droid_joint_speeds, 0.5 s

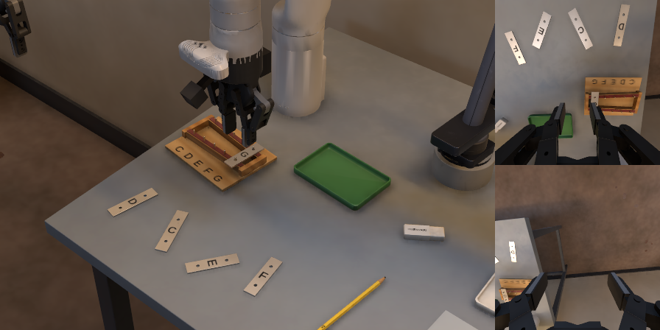R joints -13 30 27 86 -14 68 -137, 484 -577 219, 0 0 -100, 0 -100 0, 85. L joints 66 48 1 65 0 68 116, 305 -218 142, 0 0 -100, -2 -100 0, 37. Camera 969 524 925, -51 -56 -66, -73 69 -1

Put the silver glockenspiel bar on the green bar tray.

[0.00, 0.00, 0.00, 0.00, 0.00, 0.00, 0.00, 0.00, 0.18, 0.22, 0.00, -0.09, 0.00, -0.13, -0.18, 0.58]
